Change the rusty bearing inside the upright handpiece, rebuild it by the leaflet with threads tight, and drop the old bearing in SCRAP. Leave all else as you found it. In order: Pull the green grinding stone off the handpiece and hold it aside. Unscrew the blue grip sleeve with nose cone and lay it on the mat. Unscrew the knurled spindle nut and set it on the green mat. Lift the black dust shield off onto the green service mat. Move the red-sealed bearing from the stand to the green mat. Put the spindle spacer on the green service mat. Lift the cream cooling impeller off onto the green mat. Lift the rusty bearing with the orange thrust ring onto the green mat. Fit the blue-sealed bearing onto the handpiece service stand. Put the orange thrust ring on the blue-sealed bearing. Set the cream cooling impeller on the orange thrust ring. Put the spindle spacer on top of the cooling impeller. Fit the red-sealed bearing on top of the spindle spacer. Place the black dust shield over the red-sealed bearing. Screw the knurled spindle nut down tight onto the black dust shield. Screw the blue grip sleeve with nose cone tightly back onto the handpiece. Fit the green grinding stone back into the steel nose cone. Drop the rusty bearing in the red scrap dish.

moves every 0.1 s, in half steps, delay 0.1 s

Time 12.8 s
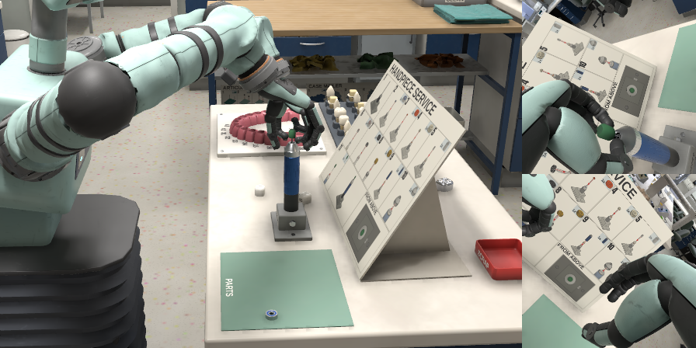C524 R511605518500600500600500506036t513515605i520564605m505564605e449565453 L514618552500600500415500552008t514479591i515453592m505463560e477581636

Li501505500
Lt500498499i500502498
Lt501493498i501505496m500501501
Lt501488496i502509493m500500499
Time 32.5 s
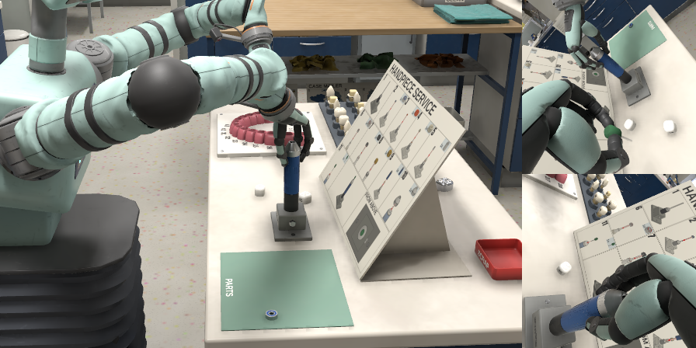C524 R513625552500600499574501567024t513522604i521557606m505558605e468566469 L500615604500600500460500592004t514473590i516452592m505462554e452592683

R498498499502602501500t500498500i499502500m500502500
R497496500501610498500t500498500i499502500m500503500
R496496502500614497500t501497500i500503500m500503500
R496496502498614499500
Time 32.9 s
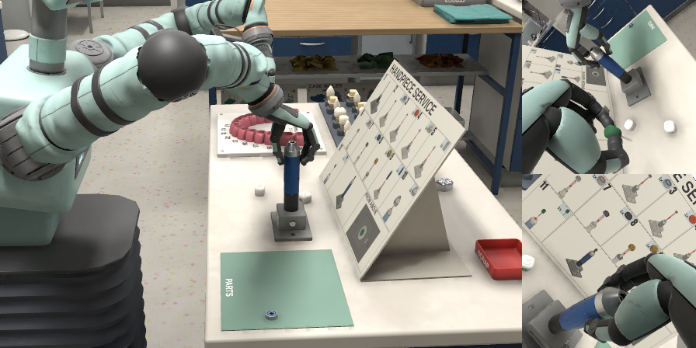C524 R513625551499600500600501498029t513519604i520560606m505561605e471558485 L500615603500600500460500592004t514473590i516452592m505462554e452592683

R496496502498614499500t501498499
R497498500500614500500i500501500
R496498499500614500500t500499500i500501500
R496498499500612500500t499499500
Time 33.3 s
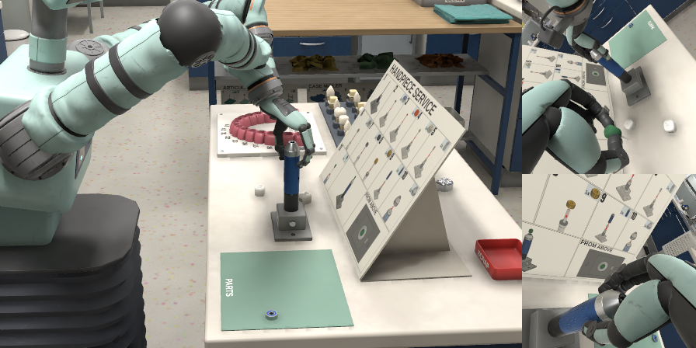C524 R513625551500600501562501422033t514517604i520562606m505562605e474556506 L500615604500600500460500592004t514473590i516452592m505462554e452592683

R496498499500612500500
R497498498499612502500
R497498498499612502500
R497498498500612500500
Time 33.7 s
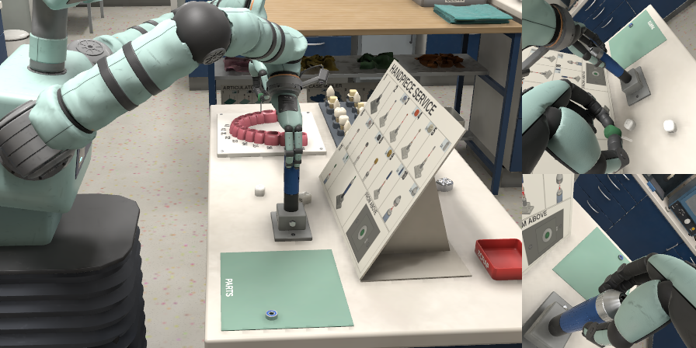C524 R513625552500600500481500402034t513516604i520563606m505562605e477562518 L500615604500600500460500592004t514473590i516452592m505462554e452592683

R497498498500610500500
R498498496500610500500
R498498496500612500500
R498500496500612500500
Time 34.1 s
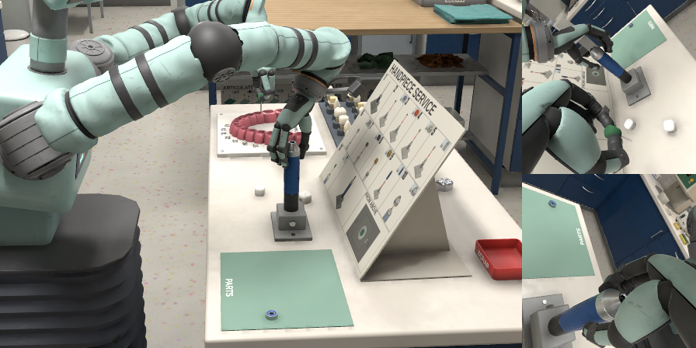C524 R513625552500600500413500451034t513516604i520563606m505562605e481571515 L500615604500600500460500592004t514473590i516452592m505462554e452592683

R496500495500612500500e524564411
R496498495500612500500 Lt502496499
R496496495500608500500t500502500i500496499m500498500
R497496498503590500500t500504500i500493499m500496500
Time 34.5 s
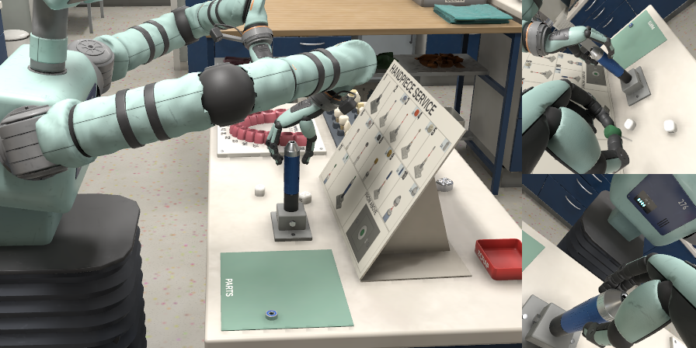C524 R513625551500600499406500533034t513516604i520563606m505562605e484583494 L500615604500600500460500592004t515473591i516452592m505462554e452592683

R496496499503564500500i500494500
R496496502501534498500t500503500i500496500m500496500
Rt500503500i500501500m500501500
Ri500502500m500501500
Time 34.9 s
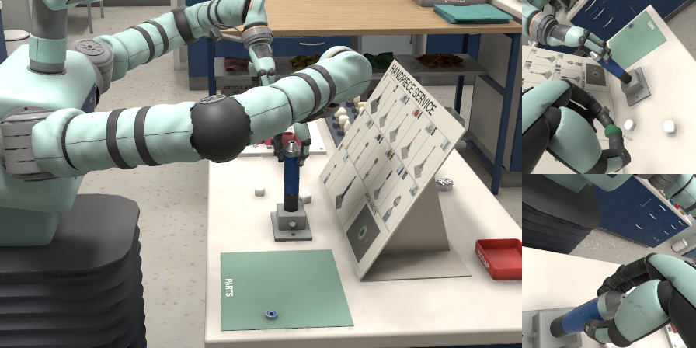C524 R513625551500600500426500568026t513520604i520557605m505559605e483586485 L500615604500600500460500592003t516473591i516452592m505462554e452592683

R498498499t499500500i500499500m500499500
R497498498502496501500t500504499i499495499m500496499
R496498499500476500500
R497498500501450498500t500505499
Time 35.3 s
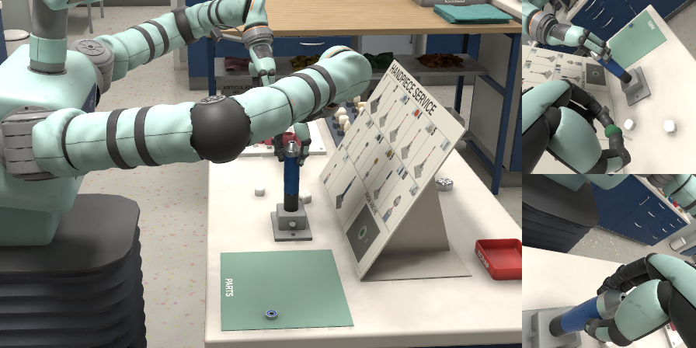C524 R513625551499600500424499565024t513521604i520557605m505558605e483586487 L500615604500600500460500592003t516473591i516452592m505462554e452592683

R498498499501420498500t500506499m500497499
R498498499498398499500t500507499i500496499m500496499
R497498500498390499500t500508498i500495499
R497498500501386498500t500509498i500494499m500495499
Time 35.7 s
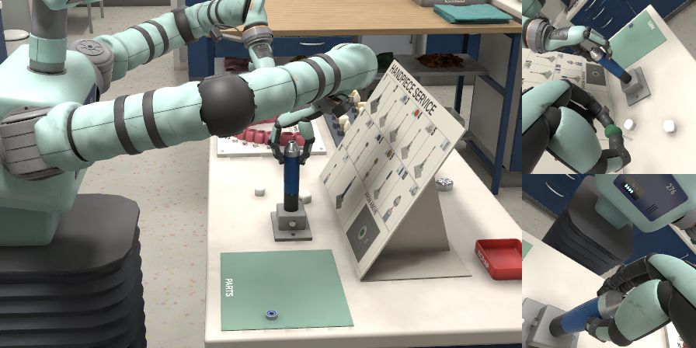C524 R513625552500600500400500507023t514521604i520557605m505558605e484577506 L500615604500600500460500592003t516473591i516452592m505462554e452592683

R496498499501386498500t500511498
R496498499498386499500
R497498498498384499500t499512497i499493498m499494498
R497498498500384500500
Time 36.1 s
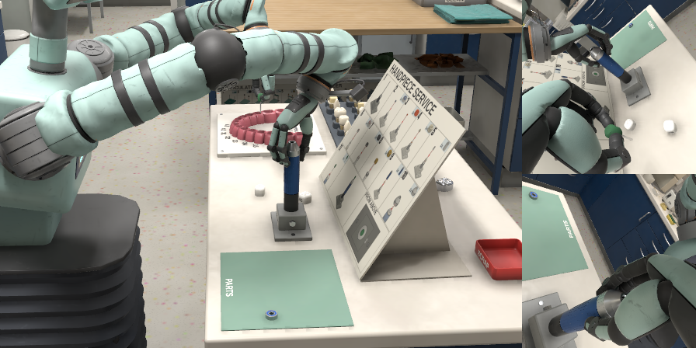C524 R513625552500600500430500429023t514521604i521556605m506557605e479566519 L500615604500600500460500592003t516473591i516452592m505462554e452592683

R495498497500386500500
R495498497501386498500
R497498498501384498500
R497498498500384500500 Lt499496498
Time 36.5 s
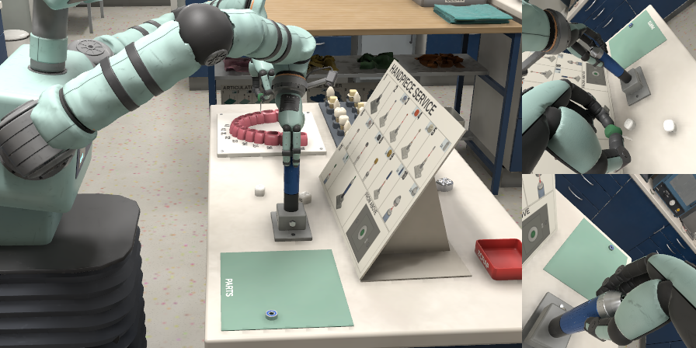C524 R513625552500600500509500400022t514521604i520555605m505556605e474557513 L500615604500600500460500592003t516473591i516452592m505462554e452592683

R495498497502386501500e492488428
R495498497502386501500
R495498497503386500500
R495498497503386500500
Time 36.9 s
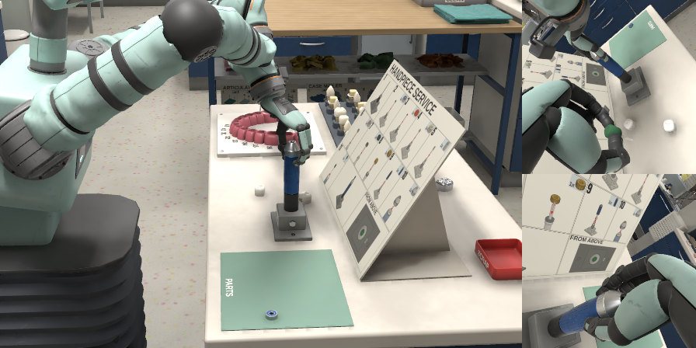C524 R513625552500600499581499442022t514521604i520555605m505556605e472555496 L500615604500600500460501592003t515473590i516452592m505462554e452592683

R495498497502386501500
R495498497502384501500t497513497i499494499m501496499
R495498497503384502500
R495498497503390502500
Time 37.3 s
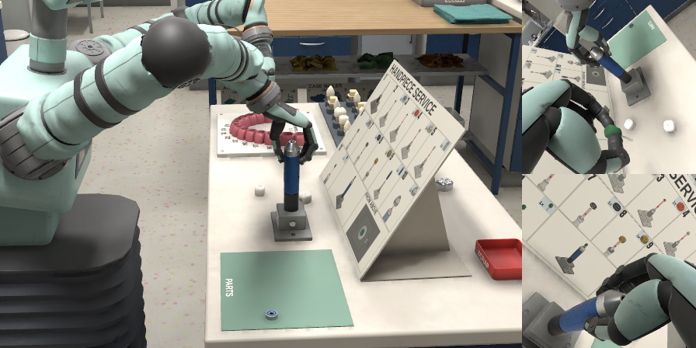C524 R513625552500600498597501524022t514521604i521556605m505557605e468562475 L500615604500600500460501592003t515473590i516452592m505462554e452592683

R497498498504410501500
R498498496506438499500t498508498i499494499m500495499
R498498496504488501500t500503500i500498500m500498500
R497498498502536501500t500499500i500501500m500501500
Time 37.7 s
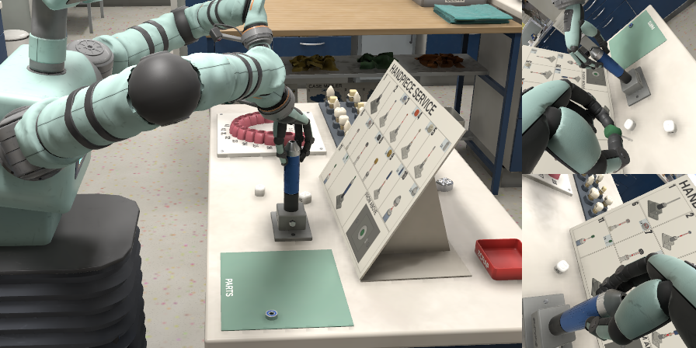C524 R513625552500600499569500572023t514522604i521557606m506558605e467567468 L500615604500600500460500592003t515473590i516452592m505462554e452592683

R497500498502576501500t500499500i500501500
R497500498502602501500t500498500i499502500m500501500
R497496500501612498500t501497500i499502500m500502500
R496494502500614497500t501496500i500504500m500504500
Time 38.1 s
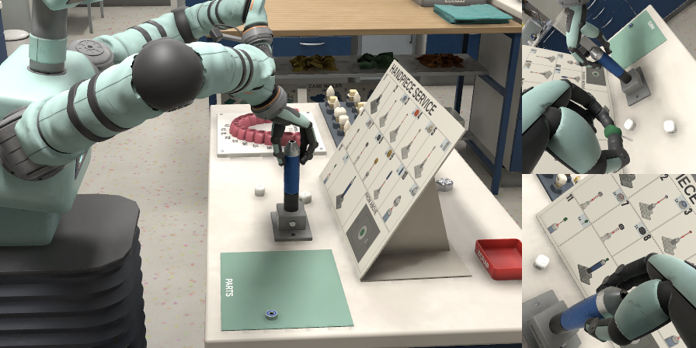C524 R513625551499600500598501519027t513520604i521559606m506559606e470560480 L500615603500600500460500592003t515473590i516452592m505462554e452592683

R496496502498614499500
R496498502498614499500i500502500
R496498502500614500500t499499500
R497498500500612500500
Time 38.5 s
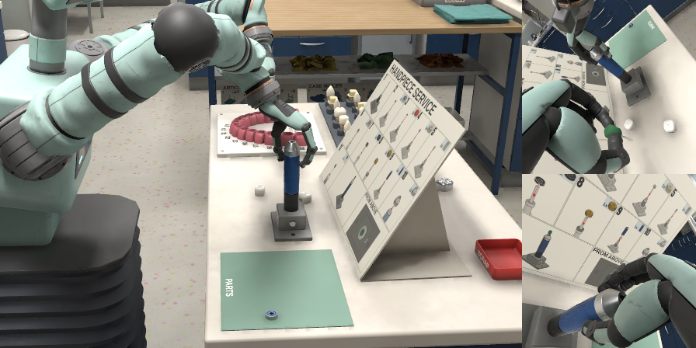C524 R513625551500600500578500437034t514517604i521563606m506563606e473555501 L500615604500600500460500592003t515473590i516452592m505462554e452592683

R496498499499612502500i499500499m499500500
R496498499499612502500
R497498498500612500500
R497498498500612500500
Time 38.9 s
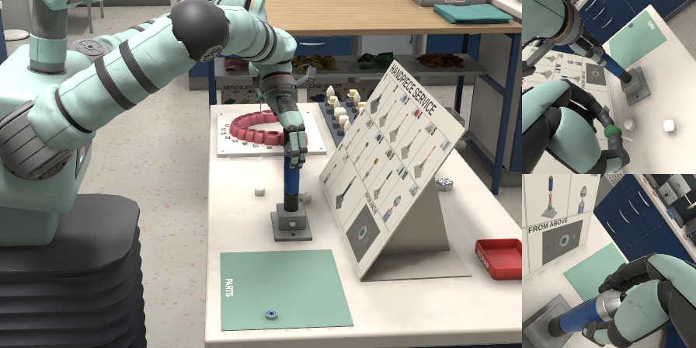C524 R513625552500600500502500400034t513516604i520562605m505563606e476560516 L500615604500600500460500592003t515473590i516452592m505462554e452592683

R497498498500612500500
R497498498500610500500
R497498498500610500500
R497498498500610500500
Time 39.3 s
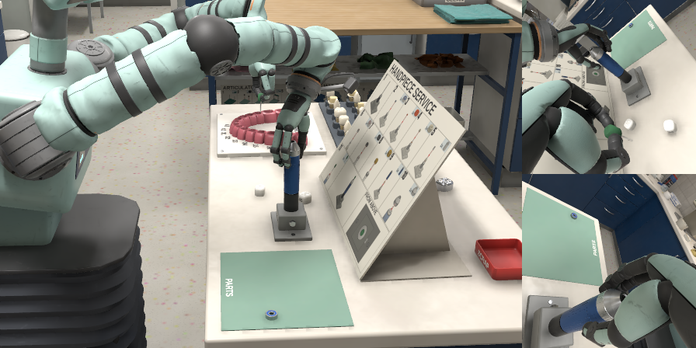C524 R513625552500600500426500433034t513516604i520563605m505563606e480568518 L500615604500600500460500592003t515473590i516452592m505462554e452592683

R496498495500612500500e529558432 Le503504500
R496500495502612501500
R497500493503612500500
R498496496501610498500t499503500i500498500m500497500
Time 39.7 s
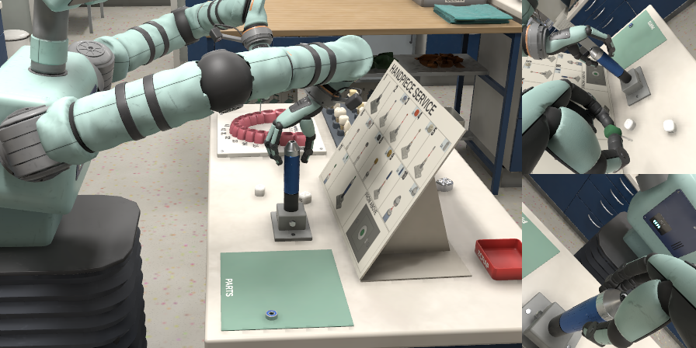C524 R513625552500600500401500512034t513516604i520563605m505563606e484580499 L500615604500600500460500592003t515473590i516452592m505462554e452592683

R496494499500590500500t499505500i500496500m500494500
R496494499502564501500
R497496500503534500500t500504500i500496500m500494499
R497498500t500499500i500496500m500499499
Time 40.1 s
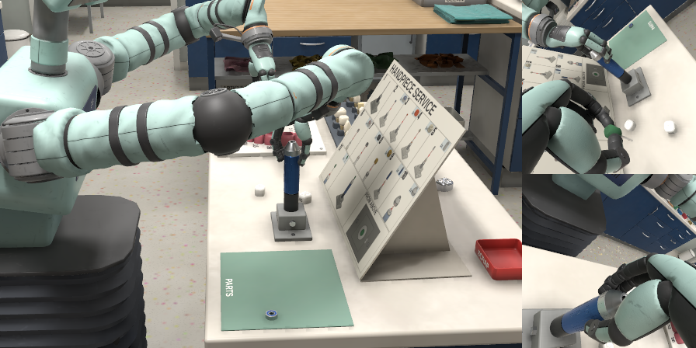C524 R513625551499600500425500566026t512520604i520559605m505559606e483585486 L500615604500600500460500592003t515473590i516452592m505462554e452592683

Ri500496500
Ri500496500
Rt501505499i500501500m500498500
Rt501510498i499498499m500495499
R498498499500488500500t501509498m500496499
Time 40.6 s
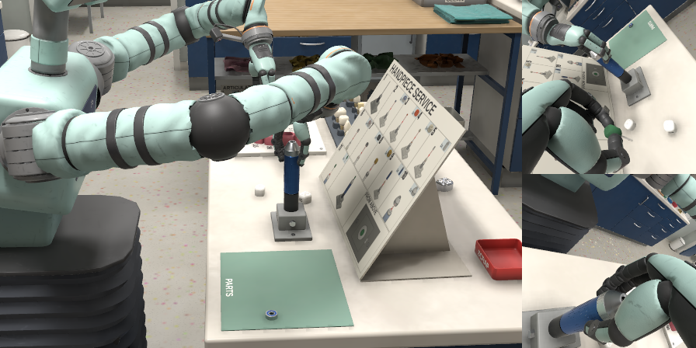C524 R513625552500600500426500567025t513519604i520557605m505558605e483585485 L500615604500600500460500592003t515473590i516452592m505462554e452592683

R498498499500464500500t500508499i499496499m500496499
R498498499500436497500t500508498m500495498
R497498500500408497500i500495499
R496498499500392500500t500508498
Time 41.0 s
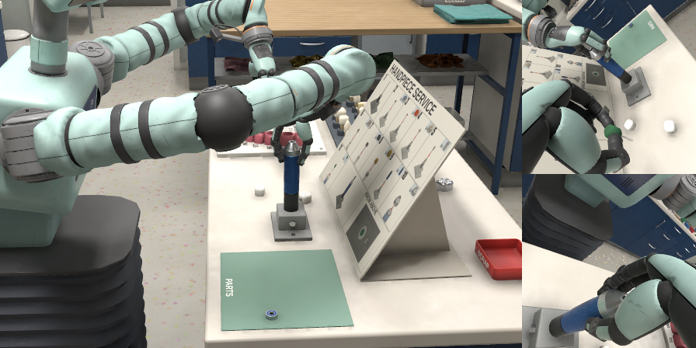C524 R513625551500600500407500537023t513521604i519557605m505557605e485581498 L500615604500600500460500592003t515473590i516452592m505462554e452592683

R497498500500386500500t500510498i500495499m500494498
R497498500500386497500t500512498i500495499
R496498499500386497500t499512497m500494498
R495498497498386499500i499494498
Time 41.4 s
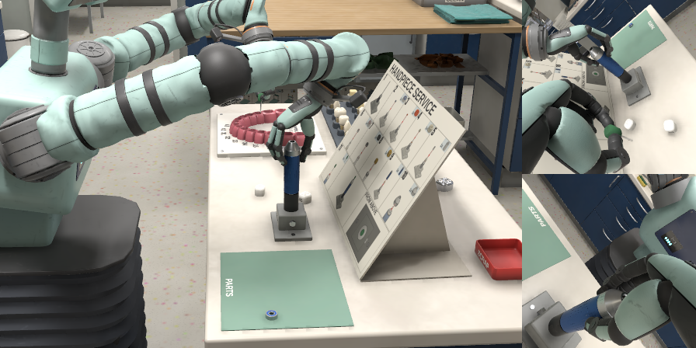C524 R513625552500600501411501455023t514521604i520557605m505557605e481570516 L500615604500600500460500592003t515473590i516452592m505462554e452592683

R497498498498386499500
R497498498498386499500
R495496497500386500500
R495496497500384500500
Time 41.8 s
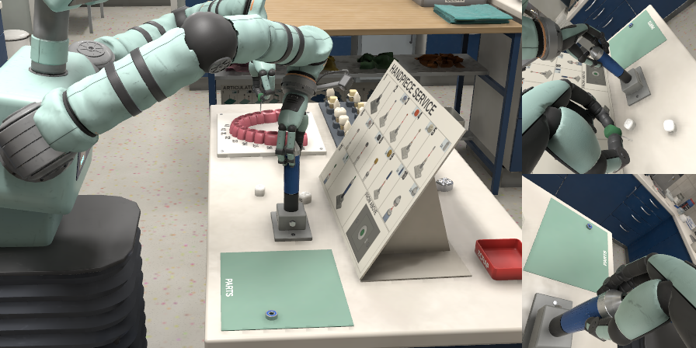C524 R513625552500600500476500403023t513521604i520556604m505557605e476560517 L500615604500600500460500592003t515473590i516452592m505462554e452592683

R497498498501384498500
R495498497503386500500e493482431
R495496497502386501500 Le504510498
R497498498500386500500
